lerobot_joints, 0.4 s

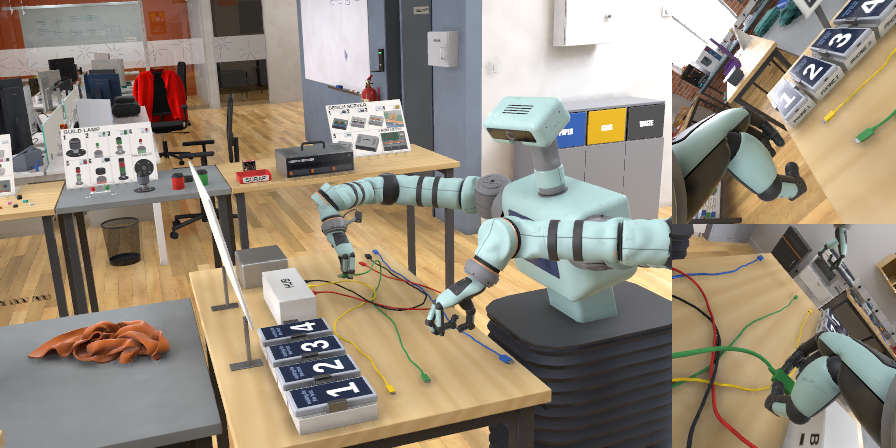R joints 88 63 -60 89 141 -83 -23, 556 -147 85, 0 0 -100, 3 100 0, 5, tips 15 26 91, 15 50 92, 6 38 53. L joints 108 104 -85 123 100 -71 69, 503 333 131, 0 0 -100, -100 1 0, 15, tips 14 -20 90, 14 -58 92, 5 -37 62. Torso joints 160. Base. Camera 1011 1408 696, -26 -93 -28, -96 28 -5
{"right_j1.pos": 88.2, "right_j2.pos": 63.4, "right_j3.pos": -60.2, "right_j4.pos": 88.6, "right_j5.pos": 141.4, "right_j6.pos": -83.3, "right_j7.pos": -22.8, "right_grip.pos": 6, "right_thumb_x.pos": 15.1, "right_thumb_y.pos": 26.2, "right_thumb_z.pos": 90.8, "right_index_x.pos": 15.0, "right_index_y.pos": 50.2, "right_index_z.pos": 92.1, "right_middle_x.pos": 5.7, "right_middle_y.pos": 37.7, "right_middle_z.pos": 52.8, "left_j1.pos": 108.0, "left_j2.pos": 104.0, "left_j3.pos": -85.3, "left_j4.pos": 123.3, "left_j5.pos": 100.5, "left_j6.pos": -70.8, "left_j7.pos": 68.6, "left_grip.pos": 18, "left_thumb_x.pos": 14.3, "left_thumb_y.pos": -20.3, "left_thumb_z.pos": 90.4, "left_index_x.pos": 14.0, "left_index_y.pos": -58.3, "left_index_z.pos": 91.8, "left_middle_x.pos": 5.3, "left_middle_y.pos": -36.5, "left_middle_z.pos": 62.2, "t1.pos": 160.2, "forward.pos": 0.0, "left.pos": 0.0, "turn_left.pos": 0.0}

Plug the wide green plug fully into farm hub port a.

{"right_j1.pos": 85.9, "right_j2.pos": 54.8, "right_j3.pos": -60.9, "right_j4.pos": 81.4, "right_j5.pos": 137.8, "right_j6.pos": -82.7, "right_j7.pos": -28.3, "right_grip.pos": 0, "right_thumb_x.pos": 16.8, "right_thumb_y.pos": 43.2, "right_thumb_z.pos": 81.9, "right_index_x.pos": 18.9, "right_index_y.pos": 34.2, "right_index_z.pos": 81.2, "right_middle_x.pos": 5.7, "right_middle_y.pos": 37.7, "right_middle_z.pos": 52.7, "left_j1.pos": 108.0, "left_j2.pos": 104.1, "left_j3.pos": -85.2, "left_j4.pos": 123.4, "left_j5.pos": 100.5, "left_j6.pos": -70.8, "left_j7.pos": 68.6, "left_grip.pos": 18, "left_thumb_x.pos": 14.4, "left_thumb_y.pos": -20.7, "left_thumb_z.pos": 91.3, "left_index_x.pos": 13.9, "left_index_y.pos": -58.4, "left_index_z.pos": 91.7, "left_middle_x.pos": 5.3, "left_middle_y.pos": -36.5, "left_middle_z.pos": 62.3, "t1.pos": 160.2, "forward.pos": 0.0, "left.pos": 0.3, "turn_left.pos": 0.0}
